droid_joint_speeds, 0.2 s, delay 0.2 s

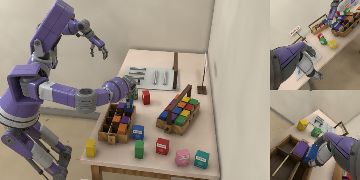R joints 117 33 -99 87 110 -49 -33, 539 -19 100, 1 0 -100, 20 98 0, 52, tips 15 12 125, 24 79 125, 7 79 126, -10 43 55. L joints 108 111 -67 131 104 -64 -1, 342 363 222, 0 0 -100, -92 38 0, 74, tips 15 -2 124, 23 -91 125, 6 -91 125, -10 -40 66. Torso joints 432. Base. Camera 521 -1425 1064, 3 85 -53, 100 -4 0

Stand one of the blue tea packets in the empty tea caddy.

[-0.05, -0.01, -0.01, -0.02, -0.02, 0.03, -0.02, 0.62, 0.000, 0.000, 0.000, 0.000, 0.000, 0.000, 0.000, 0.000, 0.000, 0.000, 0.000, 0.000, 0.00, 0.00, 0.00, 0.00, 0.00, 0.00, 0.00, 0.23, 0.000, 0.000, 0.000, 0.000, 0.000, 0.000, 0.000, 0.000, 0.000, 0.000, 0.000, 0.000, 0.000, 0.000, 0.000, 0.00]
